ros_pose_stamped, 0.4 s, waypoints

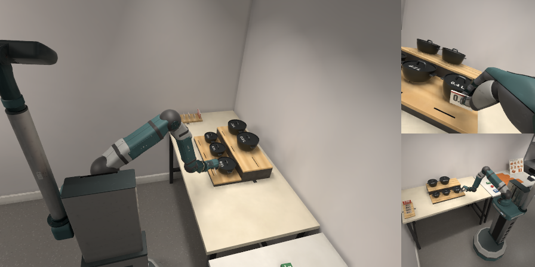R 293 -588 109, 41 -36 -84, -6 -93 37, 0, tips 15 40 124, 21 53 126, 5 54 126. Base. Camera -761 -131 1151, 78 -26 -57, -27 -96 7
pose: {position: {x: 0.2930, y: -0.5881, z: 0.1088}, orientation: {x: 0.959, y: 0.011, z: 0.211, w: 0.189}}
gripper: {position: 0.0000}
thumb: {thumb_x: 0.0152, thumb_y: 0.0399, thumb_z: 0.1243}
index: {index_x: 0.0208, index_y: 0.0533, index_z: 0.1256}
middle: {middle_x: 0.0047, middle_y: 0.0536, middle_z: 0.1258}
base: {forward: 0.0000, left: 0.0000, turn_left: 0.000}

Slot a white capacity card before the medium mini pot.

pose: {position: {x: 0.3043, y: -0.5887, z: 0.1045}, orientation: {x: 0.959, y: 0.013, z: 0.218, w: 0.183}}
thumb: {thumb_x: 0.0154, thumb_y: 0.0506, thumb_z: 0.1205}
index: {index_x: 0.0203, index_y: 0.0466, index_z: 0.1232}
middle: {middle_x: 0.0041, middle_y: 0.0491, middle_z: 0.1236}
base: {forward: 0.0003, left: 0.0000, turn_left: 0.000}
